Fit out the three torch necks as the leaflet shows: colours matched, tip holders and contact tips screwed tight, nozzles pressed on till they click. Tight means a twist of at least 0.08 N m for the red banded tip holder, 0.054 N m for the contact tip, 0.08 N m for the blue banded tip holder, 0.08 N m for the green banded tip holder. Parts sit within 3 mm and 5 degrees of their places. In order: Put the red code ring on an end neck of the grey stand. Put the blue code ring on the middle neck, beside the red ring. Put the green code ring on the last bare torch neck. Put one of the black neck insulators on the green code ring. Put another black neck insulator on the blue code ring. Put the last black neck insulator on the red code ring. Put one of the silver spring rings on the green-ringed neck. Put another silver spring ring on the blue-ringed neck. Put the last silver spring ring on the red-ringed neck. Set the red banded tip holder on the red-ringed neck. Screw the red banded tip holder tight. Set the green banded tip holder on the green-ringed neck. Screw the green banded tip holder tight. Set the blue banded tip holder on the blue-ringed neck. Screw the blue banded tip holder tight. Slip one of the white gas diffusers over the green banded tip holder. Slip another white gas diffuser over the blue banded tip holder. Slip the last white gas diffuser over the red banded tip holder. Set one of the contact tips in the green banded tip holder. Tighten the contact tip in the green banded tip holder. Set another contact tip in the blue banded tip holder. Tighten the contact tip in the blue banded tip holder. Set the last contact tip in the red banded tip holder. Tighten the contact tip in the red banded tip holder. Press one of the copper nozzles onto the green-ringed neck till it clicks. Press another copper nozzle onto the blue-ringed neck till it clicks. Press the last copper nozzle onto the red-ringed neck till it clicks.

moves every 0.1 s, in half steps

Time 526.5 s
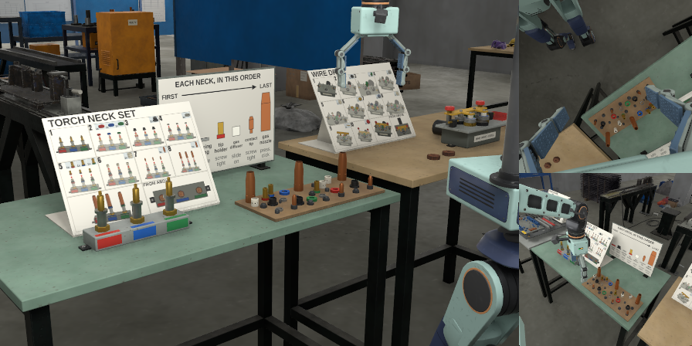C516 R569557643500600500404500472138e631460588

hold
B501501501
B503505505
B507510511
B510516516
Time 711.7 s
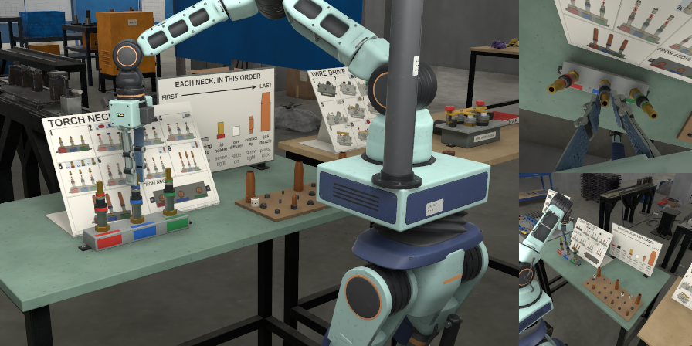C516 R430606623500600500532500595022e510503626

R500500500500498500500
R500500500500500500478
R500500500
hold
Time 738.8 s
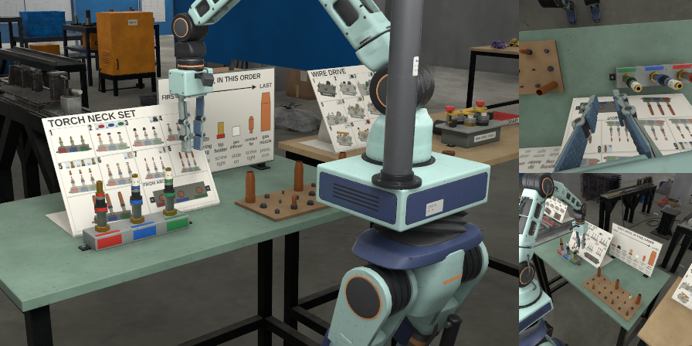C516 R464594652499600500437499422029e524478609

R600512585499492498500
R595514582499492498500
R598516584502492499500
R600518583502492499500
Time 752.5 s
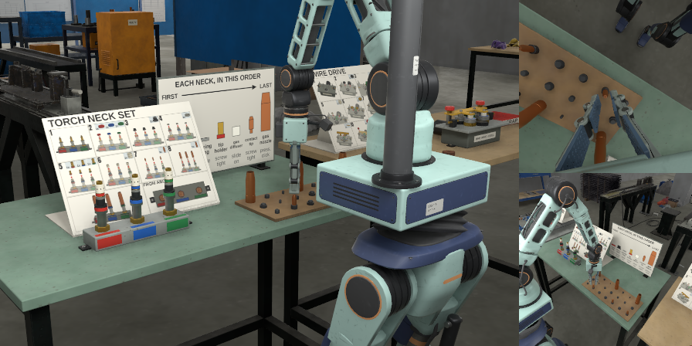C516 R526625666499600500492500400022e548478632

R500500500
hold
hold
R500508500
R500518500
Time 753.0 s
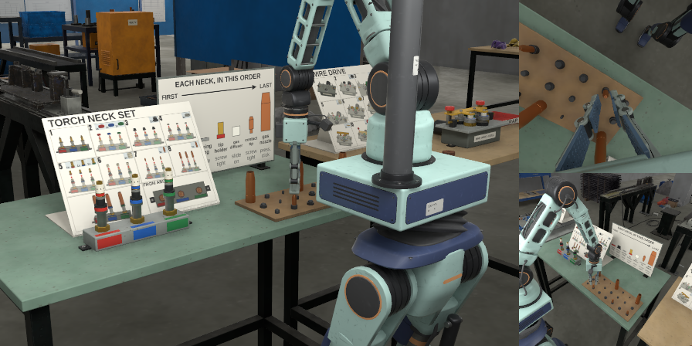C516 R526626666500600500492500400022e547478632

R498528501
R500534500
R500528500
R500518500
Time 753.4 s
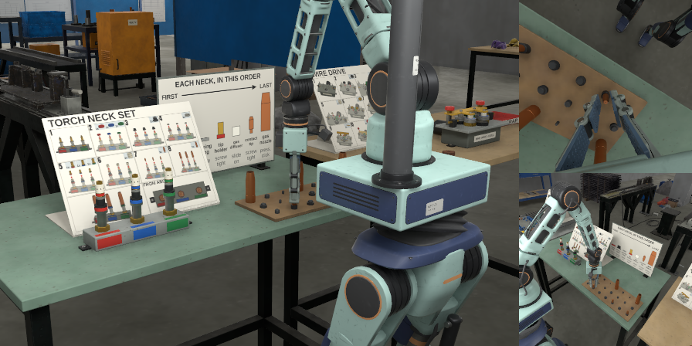C516 R525632666500600500492500400022e545482636

R500508500500500500500
R500504500
hold
hold
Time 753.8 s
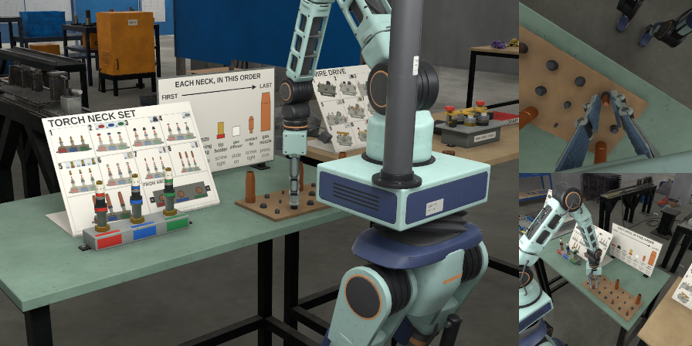C516 R525633666500600500492500400022e545483637

R499500498500500500478
hold
R500500500
hold
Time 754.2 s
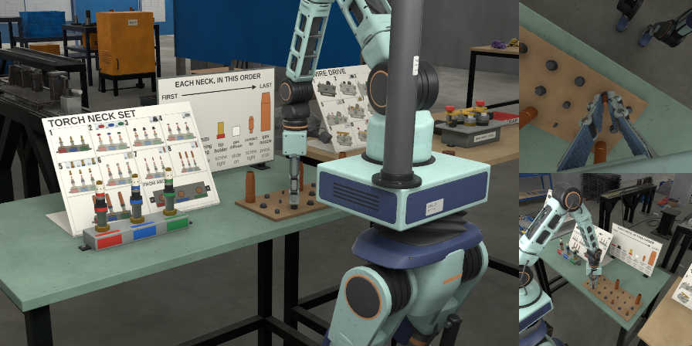C516 R525633666500600500492500400011e544483637

hold
hold
hold
hold
R500488500
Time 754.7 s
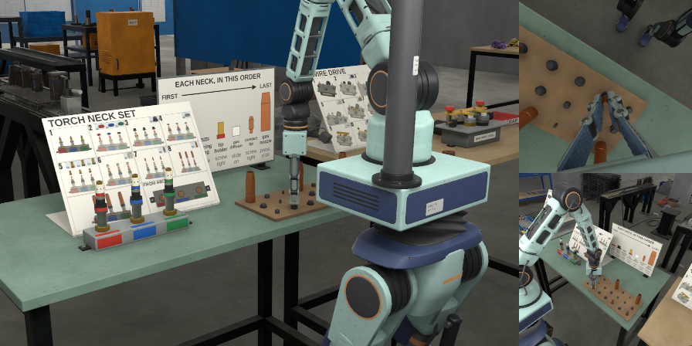C516 R525633666500600500492500400011e545483637

R498474499500498500500
R479460492500488500500
R455452482500476500500e492474461
R426446474500466500500
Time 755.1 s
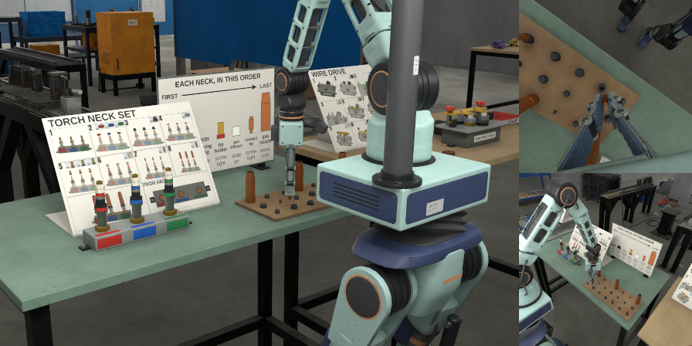C516 R521625664499600500501500400011e545478631

R402442464500456500500
R394444460499452498500
R389444458498450501500
R389446458498450501500
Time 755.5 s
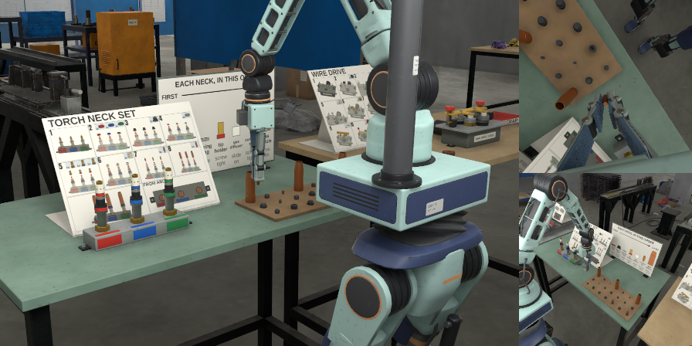C516 R499613656500600500535500406011e541475622

R387446456500450500500
R387452456500452500500
R385454457499450502500
R382456456499450502500
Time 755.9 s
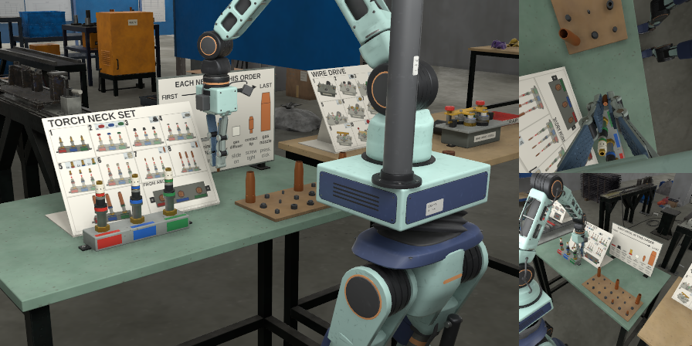C516 R474602647500600500568500426011e534476619

R389462458500452500500
R396470460501458502500
R413482467499468502500
R442494480499482502500
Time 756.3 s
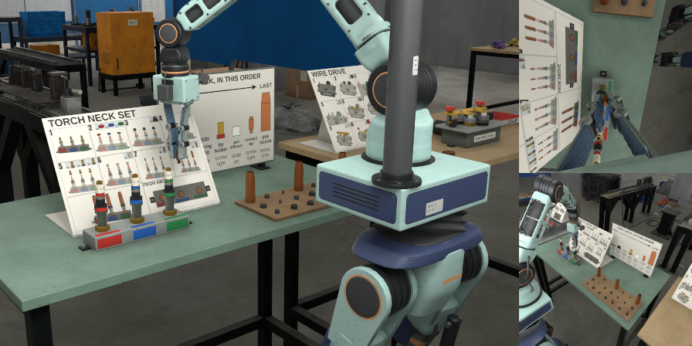C516 R452595639500600500587500450011e525482618

R469504488
R488506495501498502500
R496504499
hold
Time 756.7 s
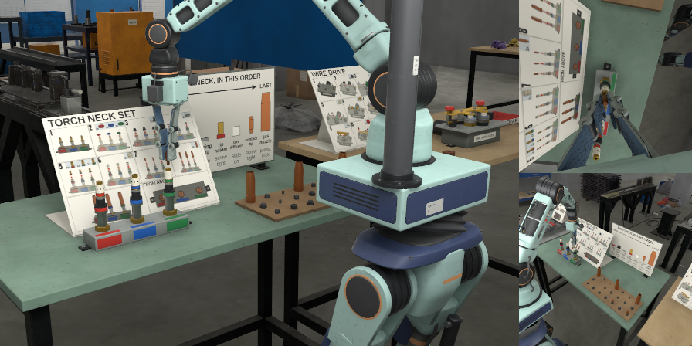C516 R448596637500600500589500454011e522484618

hold
hold
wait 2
R500502500
R500506500
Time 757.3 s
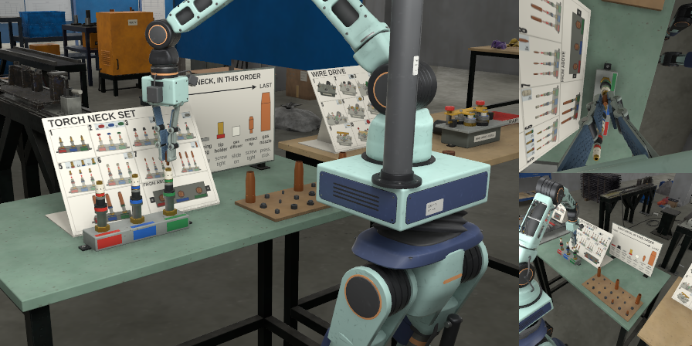C516 R448596637499600500589501453011e522484618

R500508500
R502508499
R502510499
R500510500
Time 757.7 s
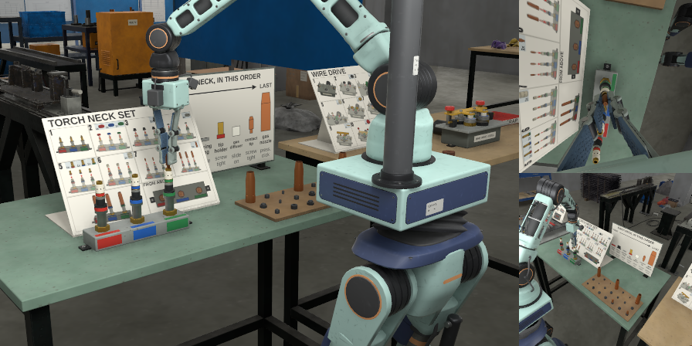C516 R448599637500600500589500453011e522485619

R500508500
R500504500
R500502500
hold
hold
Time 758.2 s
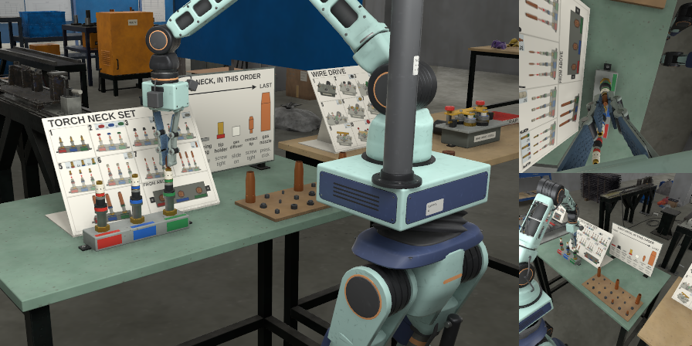C516 R448599637500600500589500453011e521486619

R500502500500546500500
R500502500500590500500
R500502500500606500500
R500502500500604500500
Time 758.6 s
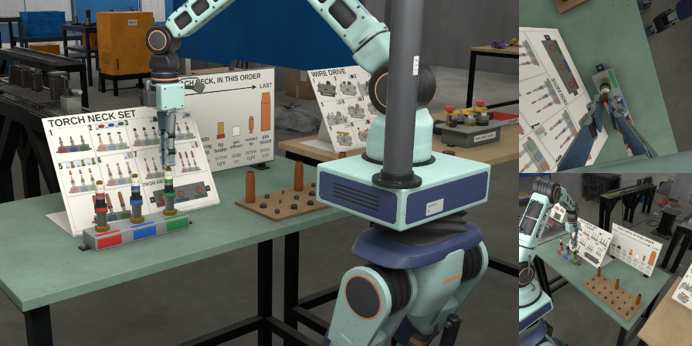C516 R448599637499600500544500410011e519485615

R500502500500604500500
R499502498500604500500
R499502498500606500500
R499502498500604500500
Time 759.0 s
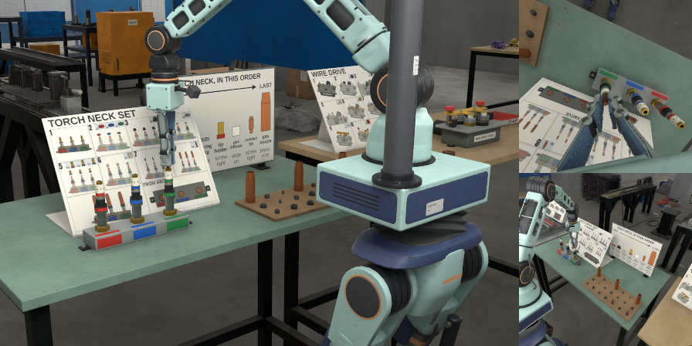C516 R448599637500600500467500406011e517484609

R499500498500608500500
R499500498500604500500
R499500498500604500500
R499500498500604500500
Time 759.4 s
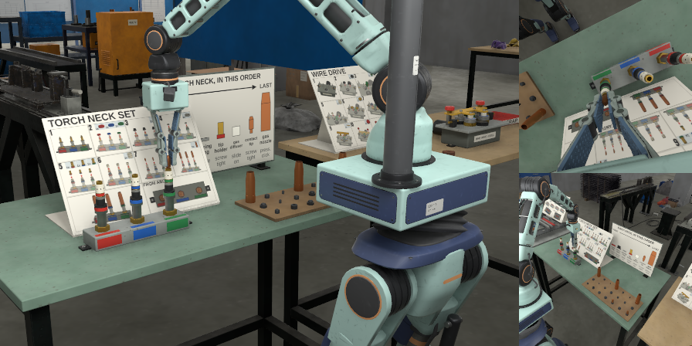C516 R448600637500600500409500458011e514484603

R497500497500604500500e483506465
R497500497500604500500
R497500497501606502500
R497500497501606502500
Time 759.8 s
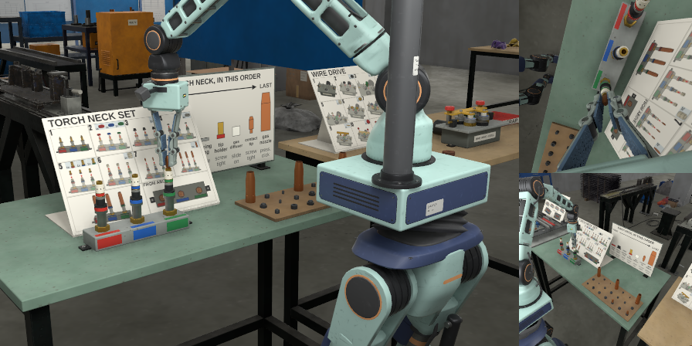C516 R448600637500600500407500536011e511485596

R497500497500606500500
R497500497500606500500
R497500497501604502500
R496500495501598502510
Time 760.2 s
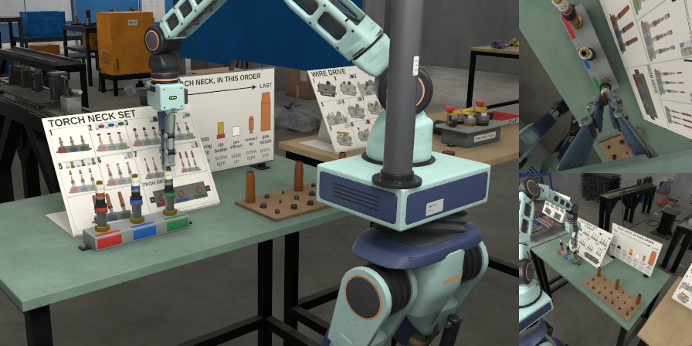C516 R448600637500600500460500592011e508487590

R496500495501562502509
hold
R501500502500502500500
R501500502500492500500
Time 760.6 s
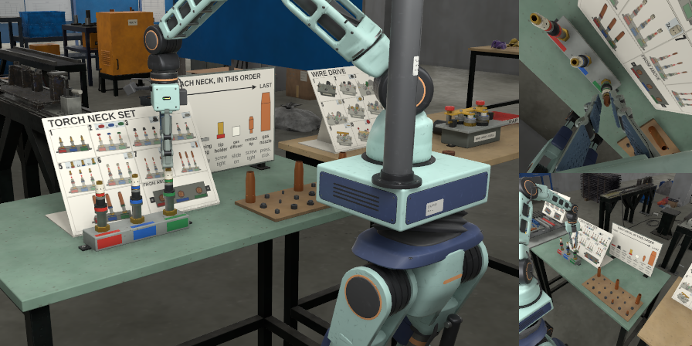C516 R448600637500600500476500597020e508488588

R500500500500458500500
R500500500500418500500
R501500504500402500500
R501500502500396500500
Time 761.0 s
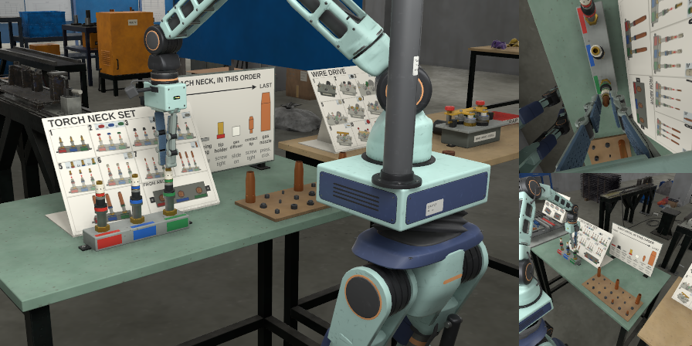C516 R448600637499600500426500567020e510486592

R500500500500398500500
R500500500502398499500
R501500502502398499500
R502500499499396498500
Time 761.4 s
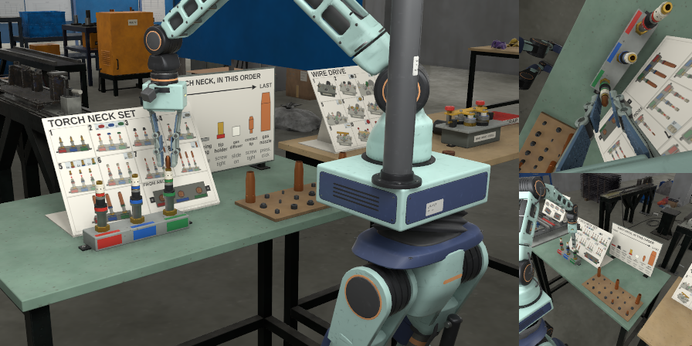C516 R448600637500600501400500495020e512485598

R500500500499400498500
R501500502500400500500
R501500502500398500500
R501500502500398500500
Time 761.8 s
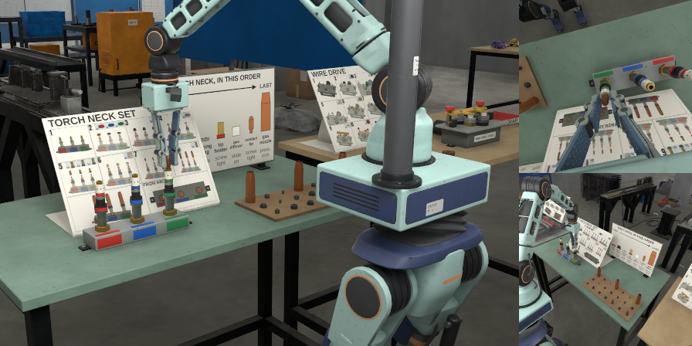C516 R448600637500600500431500428020e515484604

R500500500500400500500
R500500500499396498500
R500500500499400498500
R500502500500398500500
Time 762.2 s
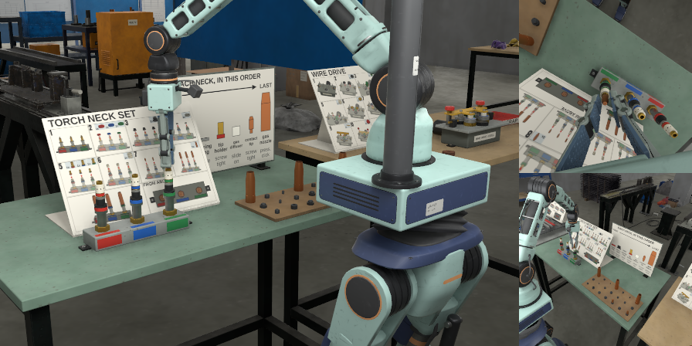C516 R448600637500600500501500400020e517484610

R502502499500398500500
R502500499500398500500
R501500502500398500500
R501500502499400498500e508506521
